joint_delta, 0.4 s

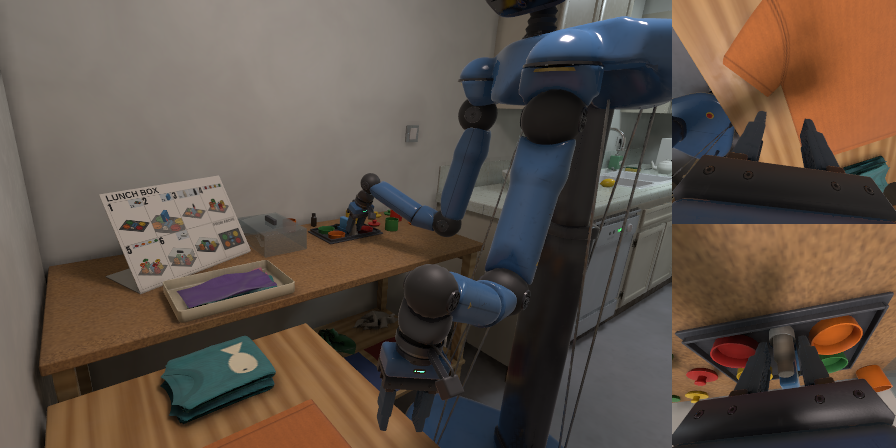R joints 34 3 112 -9 -92 20, 434 -493 42, 24 -35 -91, 83 56 0, 39. L joints 46 15 102 5 -111 -128, 404 529 49, 12 1 -99, 99 10 12, 47. Torso joints 690. Base. Camera 516 1019 516, -1 -96 -29, -100 0 2

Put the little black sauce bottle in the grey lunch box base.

R495494524498482501503 L501500500500500500500 B500500500
